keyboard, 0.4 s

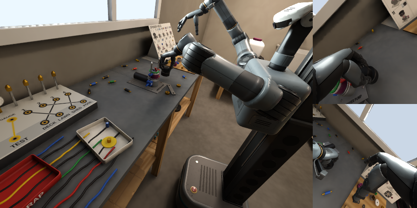R 226 148 1073, 0 100 0, -95 0 31, 96, tips 17 -13 122, 29 106 123, 6 107 125, -18 107 121. L 113 363 944, 0 100 1, 89 0 -45, 28, tips 16 -23 124, 25 -68 125, 6 -68 125, -14 -43 56. Base. Camera 442, 8 57 82, 99 -13 0

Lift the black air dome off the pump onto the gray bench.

L> f29 w1 x15
